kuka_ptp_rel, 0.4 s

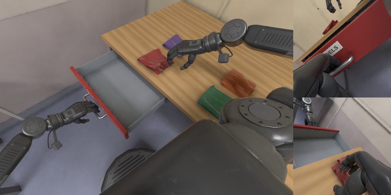R joints 69 110 -76 121 128 -37 -51, 349 -400 881, 14 12 -98, 75 64 18, 41, tips 14 19 124, 21 75 125, 4 75 126, -13 76 122, -28 78 109. L joints 42 36 -62 90 103 -39 -68, 435 20 673, 6 -41 -91, -12 90 -42, 56, tips 15 -11 124, 21 -83 126, 4 -82 125, -13 -83 122, -27 -85 109. Torso joints 213. Base. Head -34 54. Camera 109 -43 1282, 38 -33 -87, -56 -83 7

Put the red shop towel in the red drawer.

R: GRIP(41.0)
L: PTP_REL {A1 -0.79, A2 1.26, A3 0.94, A4 0.42, A5 1.09, A6 -0.69, A7 -1.33}
L: GRIP(56.3)
L: SET_index({index_x -1.2, index_y 0.8, index_z -0.2})
